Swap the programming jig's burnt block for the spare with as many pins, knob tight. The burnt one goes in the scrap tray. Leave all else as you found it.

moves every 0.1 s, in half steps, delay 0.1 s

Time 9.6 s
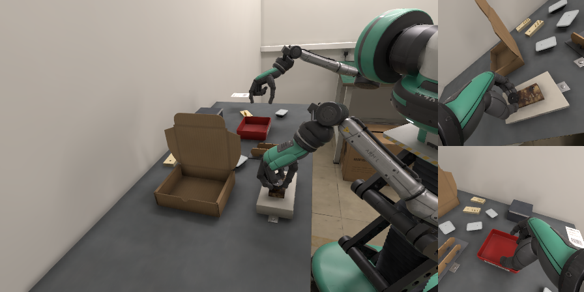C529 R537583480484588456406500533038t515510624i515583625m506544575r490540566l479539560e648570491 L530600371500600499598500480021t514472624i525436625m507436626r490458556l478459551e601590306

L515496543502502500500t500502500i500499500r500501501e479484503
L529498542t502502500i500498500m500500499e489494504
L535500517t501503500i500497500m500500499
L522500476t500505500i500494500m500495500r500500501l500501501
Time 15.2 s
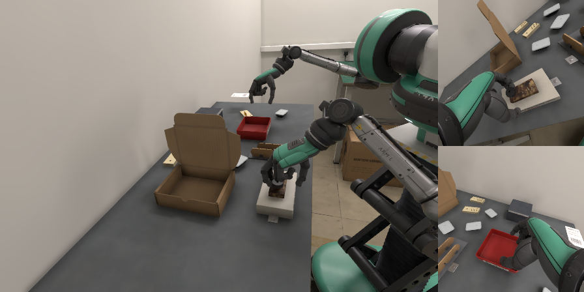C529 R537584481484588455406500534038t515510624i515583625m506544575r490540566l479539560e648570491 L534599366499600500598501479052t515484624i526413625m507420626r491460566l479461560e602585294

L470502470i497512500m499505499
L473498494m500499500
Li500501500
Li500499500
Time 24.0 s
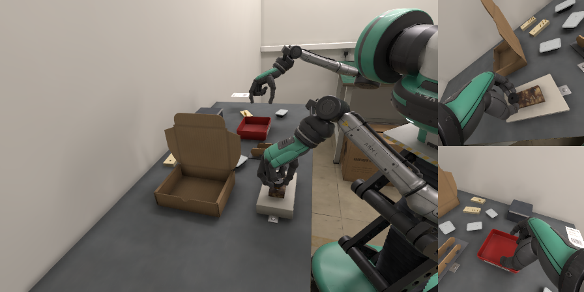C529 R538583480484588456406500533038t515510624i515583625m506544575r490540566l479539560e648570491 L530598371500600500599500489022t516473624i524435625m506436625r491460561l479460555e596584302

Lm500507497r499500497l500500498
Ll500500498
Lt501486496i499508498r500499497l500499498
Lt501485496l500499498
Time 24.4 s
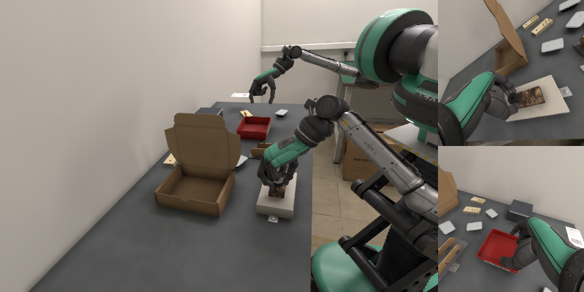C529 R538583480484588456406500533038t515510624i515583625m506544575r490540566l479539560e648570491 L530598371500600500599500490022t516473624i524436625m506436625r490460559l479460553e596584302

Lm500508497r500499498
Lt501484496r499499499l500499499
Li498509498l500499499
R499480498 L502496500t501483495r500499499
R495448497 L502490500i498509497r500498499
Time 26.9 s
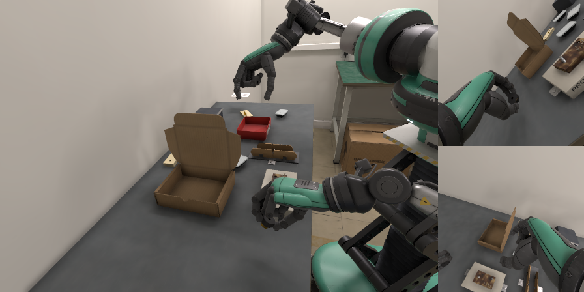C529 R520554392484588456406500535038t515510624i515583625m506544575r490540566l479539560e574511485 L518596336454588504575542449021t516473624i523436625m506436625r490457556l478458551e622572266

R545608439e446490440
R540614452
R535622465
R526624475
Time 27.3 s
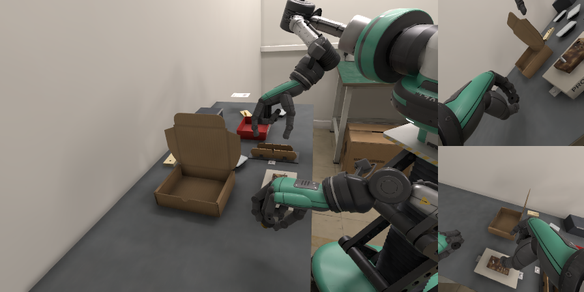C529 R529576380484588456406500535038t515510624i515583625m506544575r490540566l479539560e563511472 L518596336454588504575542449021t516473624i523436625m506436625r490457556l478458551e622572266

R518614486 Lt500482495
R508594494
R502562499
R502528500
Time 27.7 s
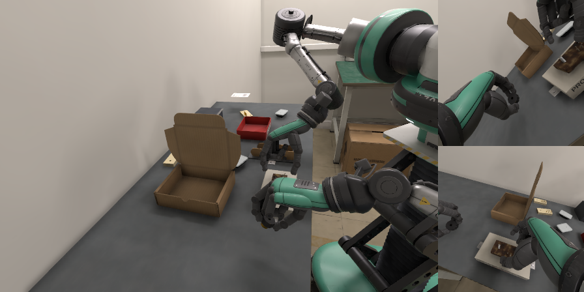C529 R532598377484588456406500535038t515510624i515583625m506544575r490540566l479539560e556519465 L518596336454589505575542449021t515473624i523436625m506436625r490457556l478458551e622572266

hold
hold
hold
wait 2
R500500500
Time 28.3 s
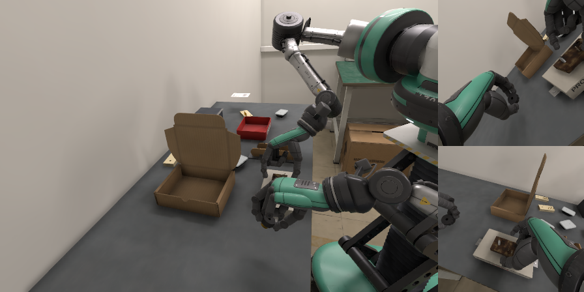C529 R533600377484588456406500535038t515510624i515583625m506544575r490540566l479539560e556520464 L518596336454588505575542449021t515473624i523436625m506436625r490457556l478458551e622572266

R498504500
R498508500500498500500
R498512500
R500512500
R500512500 Lt502482495
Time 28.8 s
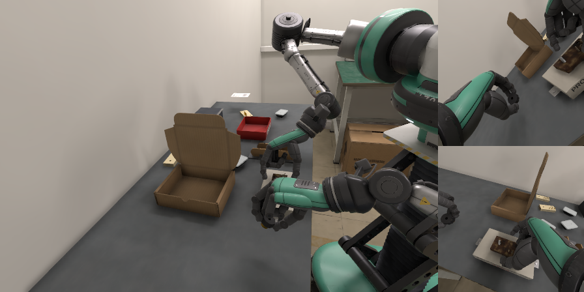C529 R532602377484588456406500534038t515510624i515583625m506544575r490540566l479539560e555521464 L518596336454588505575542449021t515473624i523436625m506436625r490457556l478458551e622572266

R500510500
R500512500
R500512500
R500512500e496498491
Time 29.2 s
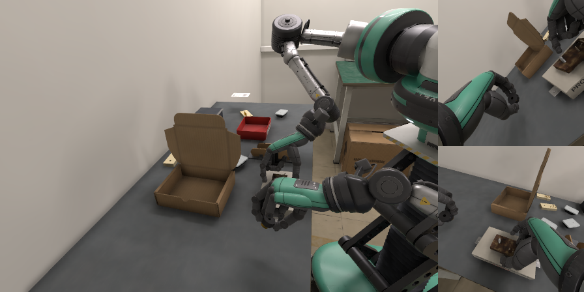C529 R532605377484588456406500534038t515510624i515583625m506544575r490540566l479539560e555522463 L518596336454588505575542449021t515473624i523436625m506436625r490457556l478458551e622572266

R500512500e495494485
R500510500
R500500500
Rt498500500
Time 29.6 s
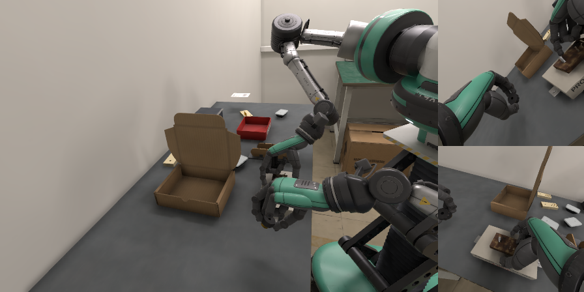C529 R532606377484588456406500534038t517510624i515583625m506544575r490540566l479539560e554521462 L518596336454588505575542449021t515473624i523436625m506436625r490457556l478458551e622572266

hold
hold
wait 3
R502498500
hold
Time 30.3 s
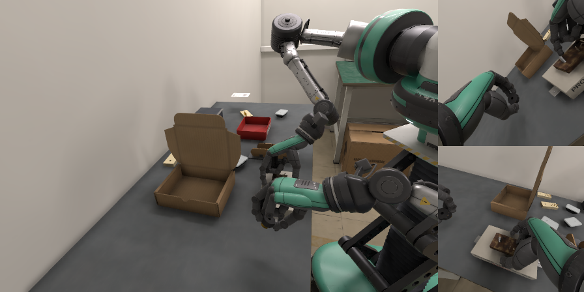C529 R532606377485588456406500534038t515510624i515583625m506544575r490540566l479539560e554521462 L518596336454588505575542449021t515473624i523436625m506436625r490457556l478458551e622572266

Rt499500500
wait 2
Rt500505500i499495500
Ri500495500
Ri500495500 Lt503482495i499510497m500508497
Rt500504500i500495500
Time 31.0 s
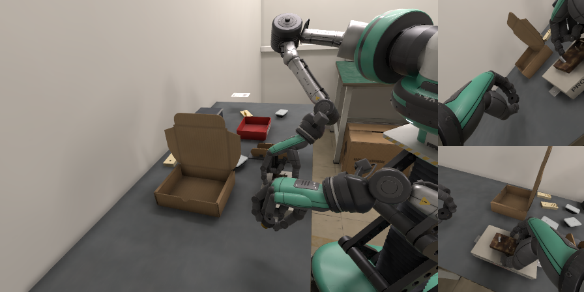C529 R532606377484588456406500534032t515514624i515579625m506544575r490540566l479539560e554521462 L518596336454588505575542449021t515473624i523436625m506436625r490457556l478458551e622572266

Ri500495500
Rt500504500i500495500
Rt500504500i500495500
Rt500504500i500495500
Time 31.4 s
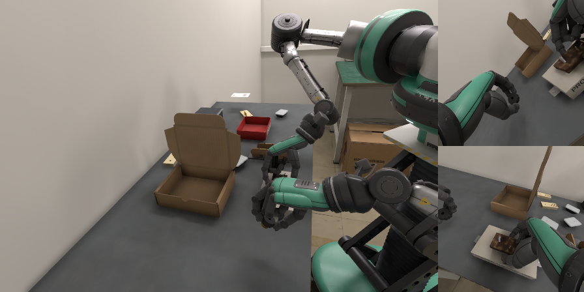C529 R532606377484588456406500534026t515518624i515574625m506544575r490540566l479539560e554521462 L518596336454588505575542449021t516473624i524436625m506436625r490457556l478458551e622572266

Rt500504500i500495500
Rt500501500i500499500
Rt501508498i501492498m500500498r500500499l500500499
Rt501516497i502485496m500500497r500500497l501500497
Rt501520495i502480494m500500497
Ri502481495m500500497r500500497l501501497
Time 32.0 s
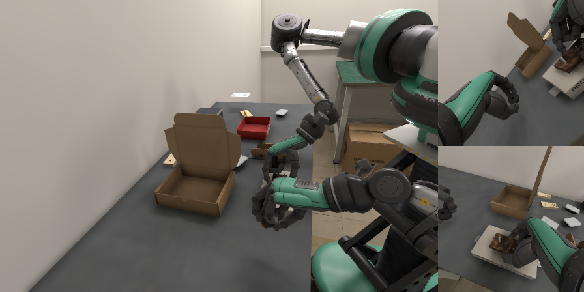C529 R532606377484588456406500534021t515521624i515570625m506544572r490540564l479539558e554521462 L518596336454588505575542449021t516473624i524436625m506436625r490457556l478458551e622572266

R500496500t502520495i503481495m500500497r500500497l501500497
R500492500m500500497r500500497l501500498
R500486500m500500497r500500497l500500498
R500480500
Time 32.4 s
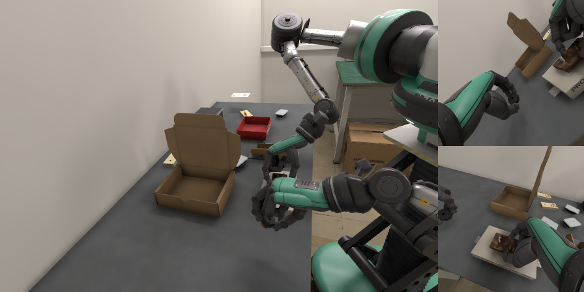C529 R532604377484588456406500534021t515521624i516571625m506544568r491540560l479539555e555520462 L518596336454588505575542449021t516473624i524436625m506436625r490457556l478458551e622572266

R500474500t502519496i502480495m500500497r500501497l500500498
R500468500
R502466500m500500497l500501498
R502464500r499501498
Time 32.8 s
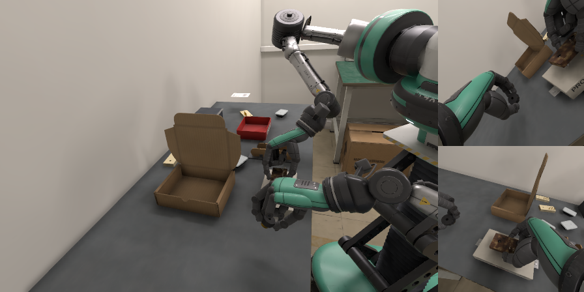C529 R532599377484588456406500534021t515521624i516570625m506544565r491541558l479540552e556517464 L518596336454588505575542449021t516473624i524436625m506436625r490457556l478458551e622572266

R502472500
Rm500501498r499501499l500501499
R500496500
hold
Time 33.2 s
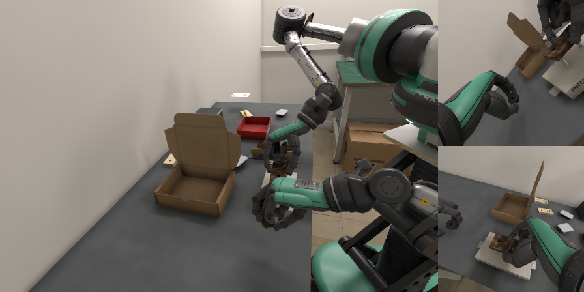C529 R532595377484588456406500534021t515521624i516570625m506545562r490543556l478542551e557515465 L518596336454588505575542449021t516473624i524436625m506436625r490457556l478458551e622572266

Rr500502499l500501500
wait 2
R499466504
R496428509500502502500
R487396522500504502500
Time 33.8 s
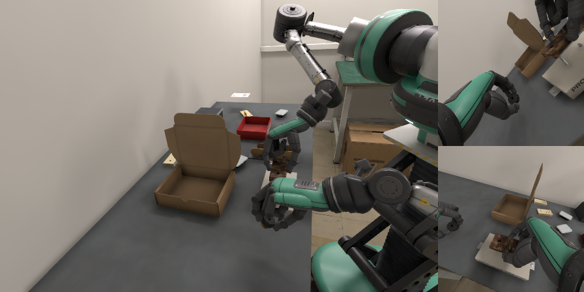C529 R531586378483588456406500535021t515521624i516570625m506545562r490543556l478542551e560512468 L518596336454588505575542449021t516473624i524436625m506436625r490457556l478458551e622572266

R481388539502506500500 Lt501482494
R474390558502506499500t503520495e564482575
R470400575500508498500e571506583
R467416595500508500500
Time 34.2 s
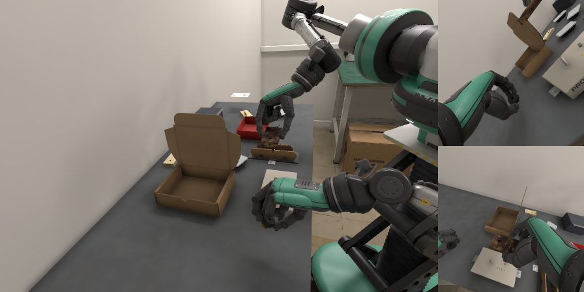C529 R527567388482589457408500538021t516521624i516570625m506545562r490543556l478542551e572508482 L518596336454588505575542449021t516473624i524436625m506436625r490457556l478458551e622572266

R471430606500508500500
R477446616500510500500
R481460623502510500500
R486476628502510500500
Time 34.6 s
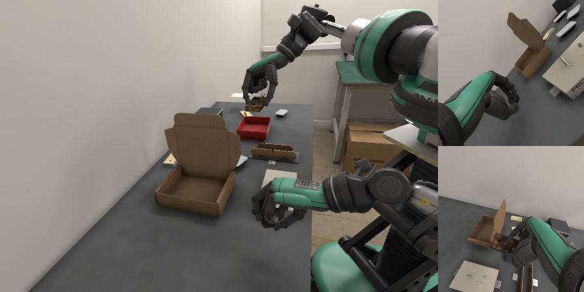C529 R521554415479588458410500545021t516521624i516570625m506545562r490543556l478542551e589520498 L518596336454588505575542449021t516473624i524436625m506436625r490457556l478458551e622572266

R492488630502510499500
R498504631502510499500e583606530
R504518630502510500500e587606514
R511534628502512500500e594604504
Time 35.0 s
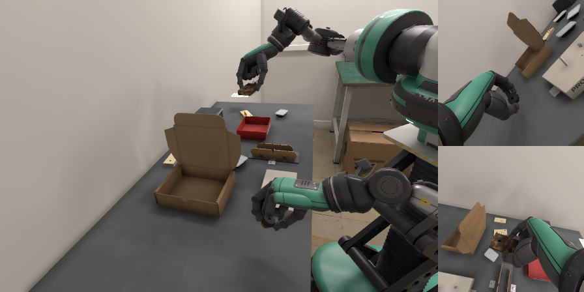C529 R520555438477589460413500550021t516521624i516570625m506545562r490543556l478542551e607542505 L518596336454588505575542449021t516473624i524436625m506436625r490457556l478458551e622572266

R516548623502512500500e594598492
R521562612500510498500e595586481
R525578603500510498500e597576472
R526590588502510500500e597562465
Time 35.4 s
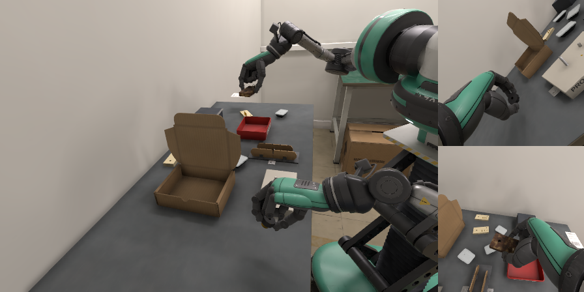C529 R525569463475589461417501556021t516521624i516570625m506545562r490543556l478542551e626560501 L518595336454588505575542449021t516473624i524436625m506436625r490457556l478458551e622572266

R528604572502508500500e593548462
R524612553502506500500e579536463
R518614535500504500500e563524468
R510602519
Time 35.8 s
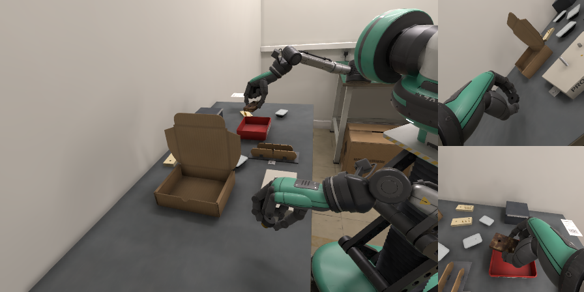C529 R530592473473589462419501559021t516521624i516570625m506545562r490543556l478542551e643568494 L518596336454588505575542449021t516473624i524436625m506436625r490457556l478458551e622572266

R504578507500502500500
R502542500
hold
R500500500
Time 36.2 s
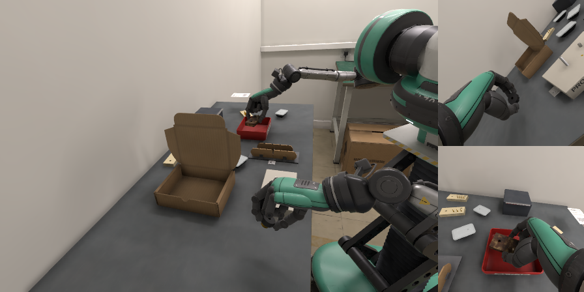C529 R530600474473589463420500560021t516521624i516570625m506545562r490543556l478542551e646570492 L518596336454588505575542449021t516473624i524436625m506436625r490457556l478458551e622572266

hold
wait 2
R494520499502500499500
R488542497504500499500
R488556497
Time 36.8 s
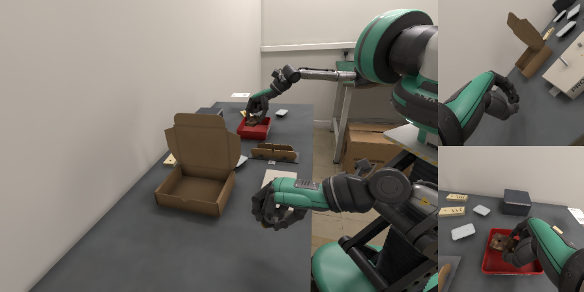C529 R529604473473589464420500560021t516521624i516570625m506545562r490543556l478542551e645571492 L518596336454588505575542449021t516473624i524436625m506436625r490457556l478458551e622572266

R496552499e499506496
R500540500
R502524500 Lt501482495i498511496
hold
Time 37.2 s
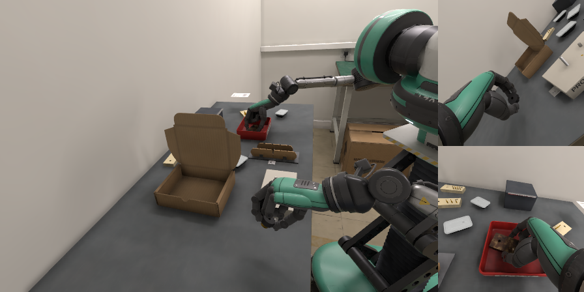C529 R528612473473590464420500560021t516521624i516570625m506545562r490543556l478542551e645572491 L518596336454588505575542449021t516473624i524436625m506436625r490457556l478458551e622572266

hold
R500504500
hold
Rt501515497i501485496
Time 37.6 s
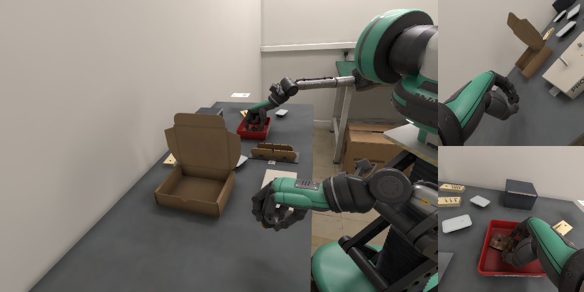C529 R528612473473589464420499560021t517521624i516570625m506545562r490543556l478542551e645572491 L518596336454588505575542449021t515473624i524437625m506436625r490457556l478458551e622572266

Rt500505499i500495499
Rt500499500i500501500
R500502500t500499500
Rt500498500i501501500
R500500500t499497500i500502500
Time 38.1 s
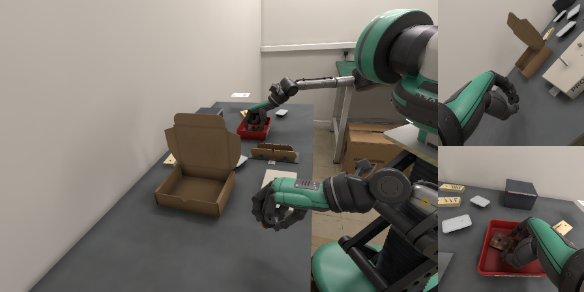C529 R528612474473590464420500560024t517520624i516573626m506545562r490543556l478542551e645572491 L518596336454588505575542449021t515473624i524437625m506436625r490457556l478458551e622572266

R500494498t499494500i500506500m500500502r500499501l500499501
R500478498t498491500i499508500m500499506r500499502l500500503
R500458500t498494500i499505500m500499508r500498506l500499504
R498440500t499498500m500499507r500499504l501498506
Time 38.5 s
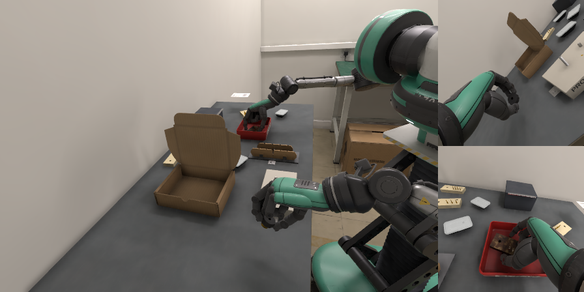C529 R528607473473590464420500560035t515512624i515580626m506544569r490542560l478541554e645571491 L518596336454588505575542449021t515473624i524437625m506436625r490457556l478458551e622572266

R495430495m500500506r500498506e484484515
R485434492t500501500r500499505l501500502
R482446490r500499503l500500502
R485470492m500500501r500500502
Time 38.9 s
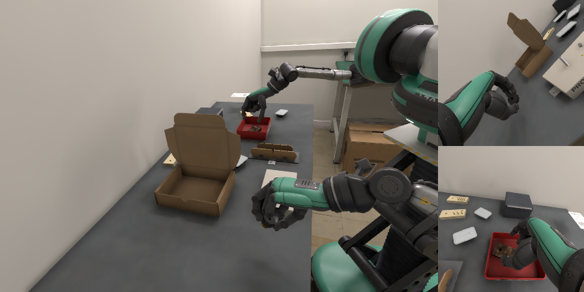C529 R525595472473590465420500560034t515513624i515580626m506544574r490540565l478540558e640569495 L518596336454588505575542449021t515473624i524437625m506436625r490457556l478458551e622572266

Lt503481495i498510497
R500498500l501499501
hold
hold
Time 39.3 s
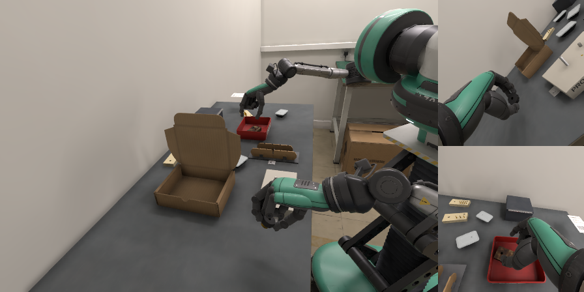C529 R525594472473590464420500560034t515513624i515580626m506543574r490540566l479539560e639569495 L518596336454588505575542449021t516473624i524436625m506436625r490457556l478458551e622572266

Rt500498501i501504501m500500504
Rt499490501i503512501m499505522
Rt500482500i505520500m498524542
Rt500479499i506520498m500554544
Rt500485498i506513498m501555527
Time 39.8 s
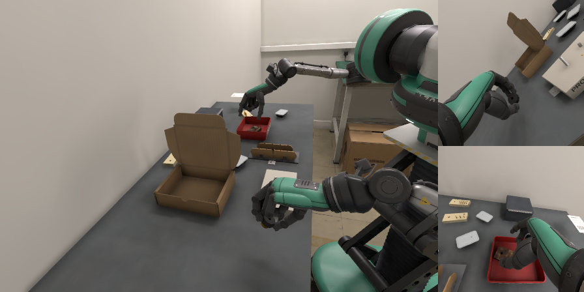C529 R525594472473590464420500560063t515499625i519598626m504556609r490540566l479539560e639569495 L518596336454588505575542449021t516473624i524436625m506436625r490457556l478458551e622572266

Rm502536506
Rm501516499
hold
R496496499502500500500t500502501i500493502m500495501
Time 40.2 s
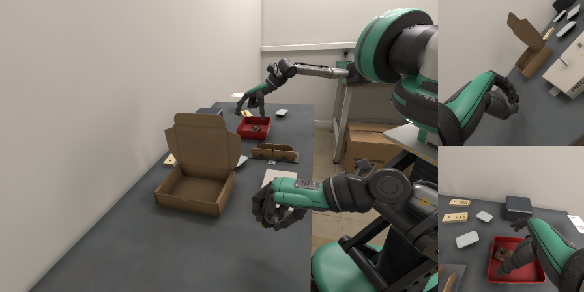C529 R525594472473590464420500560096t515488623i524606624m506605625r490540566l479539560e639569495 L518596336454588505575542449021t516473624i524436625m506436625r490457556l478458551e622572266

R480480489511498505500t500508501i500487501m500487500
R460464476522496511500t500512501i500485501m500488500
R434462460537496519500t500513501i500489500m500488500
R418470448545498525500i500496500m500495500e397444537
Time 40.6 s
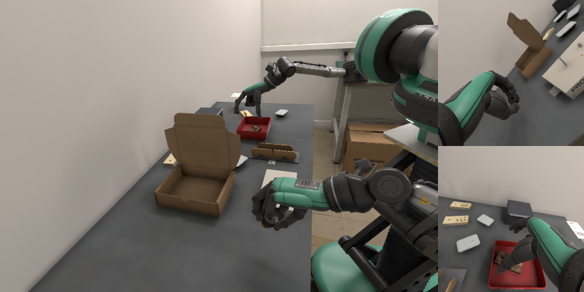C529 R517589468468592477419486557076t515499626i524590625m506592625r490540566l479539560e630566499 L518596336454588504575542449021t516473624i524436625m506436625r490457556l478458551e622572266

R416480447542498522500i500496500m500495500
R427488454533498518500t500503498
R432494459527498515500t500497500m500497500
R442496468520498509500t500498500m500499500
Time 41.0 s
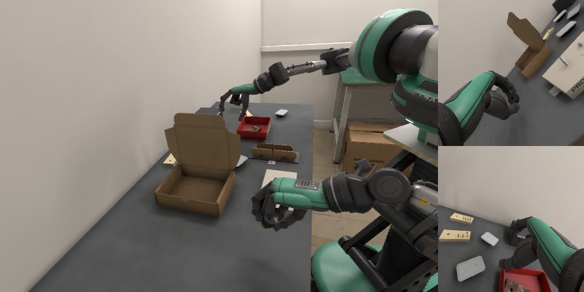C529 R502587460456590498422463550067t515505625i524586625m506587625r490540566l479539560e606547504 L518596336454588504575542449021t516473624i524436625m506436625r490457556l478458551e622572266

R449494480514498503500t500500499
R456498479508496500500t501509500i500496500m500497500r500500499l500500499e417374462
R457500473507496497500t501517500i499492500m500493499r500500497l500500497e428422456
R457500473507496497500t500502500i500501500m500501500r500500501l500501500e438446457
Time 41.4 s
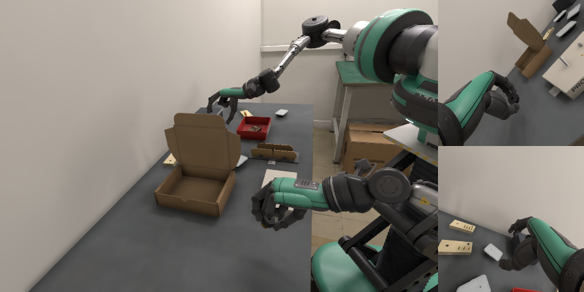C529 R492586455454589506422457545061t515508625i524584625m506585625r490540565l479539559e588521497 L518596336454588504575542449021t516473624i524436625m506436625r490457556l478458551e622572266

R441502470504494493500r500500501l500500501
R415506459500488484500r500500502 Lt501481494m500507497
R395512448490484471500
R387520447482482463500
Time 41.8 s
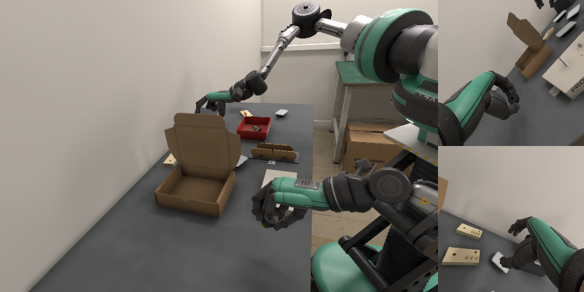C529 R475588447465593503414466538063t515508624i524586625m506586625r490540566l478539560e572511483 L518596336454588504575542449021t515473624i524436625m506436625r490457556l478458551e622572266

R395528450476482461500e424502412
R405536457476482463500e431544428
R421546467476484470500e440572441
R451558480484488482500e455566454
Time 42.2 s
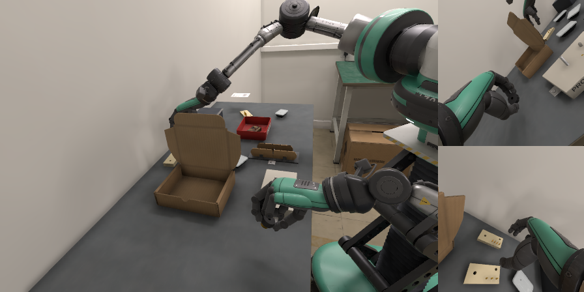C529 R457596437491598485405496531063t515508624i524586625m506587625r490540566l478539560e558517467 L518596336454588504575542449021t515473624i524436625m506436625r490457556l478458551e622572266

R475558492494494492500e475544467
R492532500
hold
R503502503
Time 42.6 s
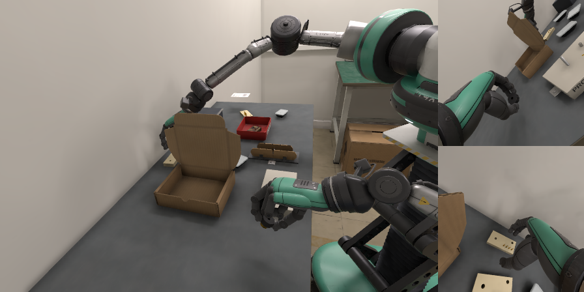C529 R454604436495598482404500528063t515508624i524586625m506587625r490540566l478539560e554523463 L518596336454588505575542449021t515473624i524436625m506436625r490457556l478458551e622572266

hold
hold
hold
hold
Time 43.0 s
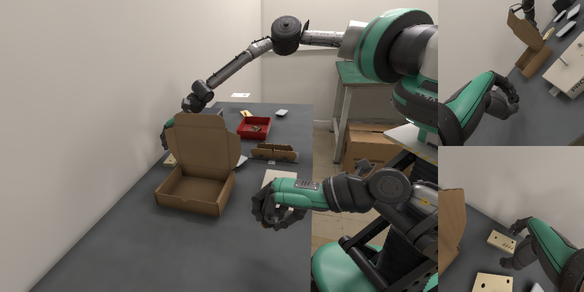C529 R454604436495598482404500529063t515508624i524586625m506587625r490540566l478539560e554523463 L518596336454588505575542449021t515473624i524436625m506436625r490457556l478458551e622572266

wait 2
R492520498498498500500e490500475
R487534495e482498453
R487526495e483500457
hold
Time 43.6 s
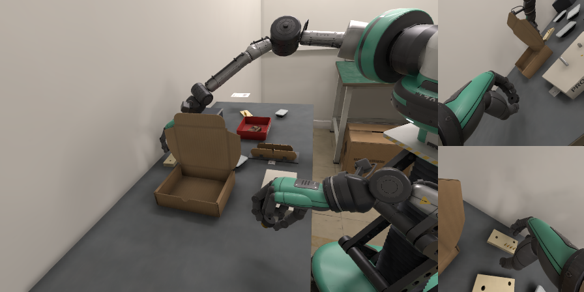C529 R453609435495598481404501528064t515508624i524586625m506587625r490540566l478539560e552523456 L518596337454588504575542449021t515473624i524436625m506436625r490457556l478458551e622572266

hold
hold
hold
hold
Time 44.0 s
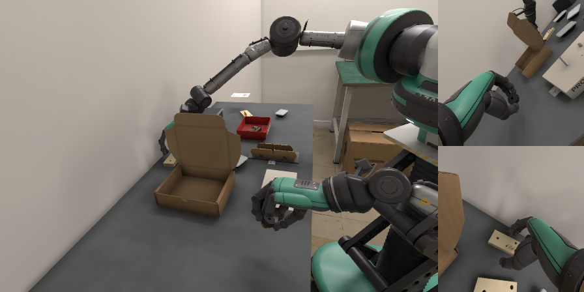C529 R452609436495598481404500528064t515508624i524586625m506587625r490540566l478539560e552523456 L518596337454588505575542449021t515473624i524436625m506436625r490457556l478458551e622572266

R500498498
R500496500 L500496500
Re501498504 Le495510497
Re500500508 Le491520494
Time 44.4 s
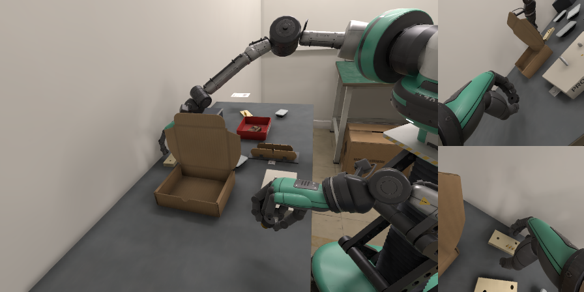C529 R452609435495598481404500528064t515508624i524586625m506587625r490540566l478539560e552523456 L518595336454588505575542449021t515473624i524436625m506436625r490457556l478458551e622572266

R502500500e501504513 Le488528491
Re503502515 Le486528490
Re503508515 Le484530490
Re503510515 Le482532490
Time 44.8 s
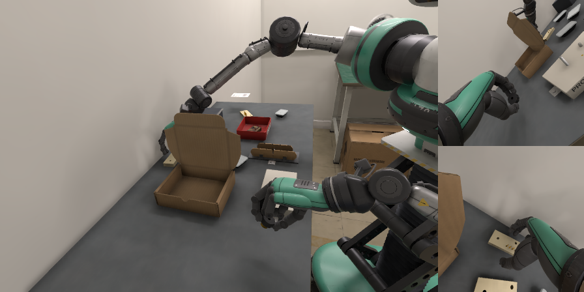C529 R452609435495598481404500528064t515508624i524586625m506587625r490540566l478539560e552524459 L518596336454589505575542449021t515473624i524436625m506436625r490457556l478458551e619578264

R500498500e503512515 L502498500e484530490
Re503512513 Le485526492
R500500500e502510509 Le489518495
Re501506504 L500500500
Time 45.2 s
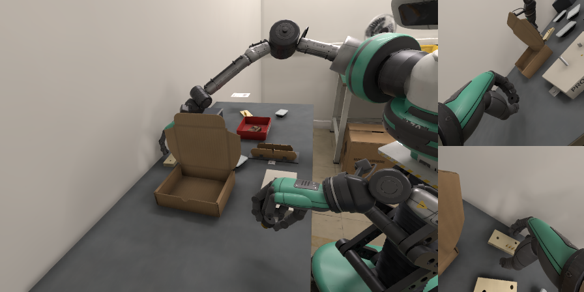C529 R452609435495598481404500528064t515508624i524586625m506587625r490540566l478539560e552526461 L518596336454589505575542449021t515473624i524436625m506436625r490457556l478458551e616584263

hold
L502500500
hold
hold
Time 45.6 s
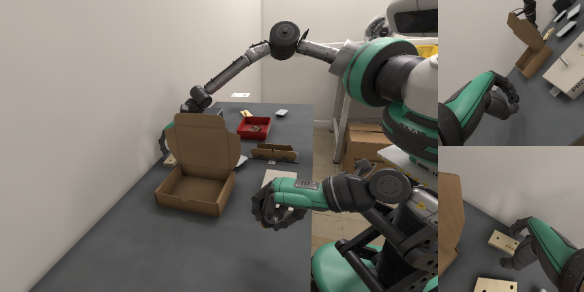C529 R452609435495598481404500528064t515508624i524586625m506587625r490540566l478539560e552526461 L518595336453588505575542449021t515473624i524436625m506436625r490457556l478458551e616584263

hold
R500520500502500500500e494512499 L500502500
R499536498e491526502
R500532498
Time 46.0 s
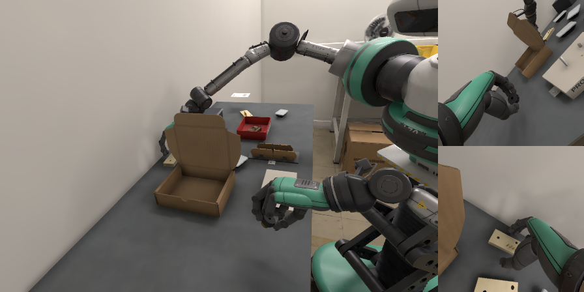C529 R452612435495598482404500528064t515508624i524586625m506587625r490540566l478539560e552529461 L518596336454588505575542449021t515473624i524436625m506436625r490457556l478458551e616584263

hold
hold
R500502502t500503500i500497500m500497501
R495502503t500506500i500495500m500495500e497510505
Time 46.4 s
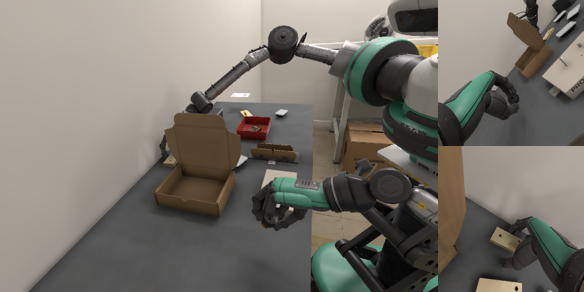C529 R452614435494598482404499528063t515508624i524585625m506586625r490540566l478539560e551530461 L518596336454588505575542449021t515473624i524436625m506436625r490457556l478458551e616584263

R495502503e499516506
R495504503t500505500i500495500m500495500e500516508 Le500504500
Rt500504500i500495500m500495500
R498502501t500504500i500495500m500495501
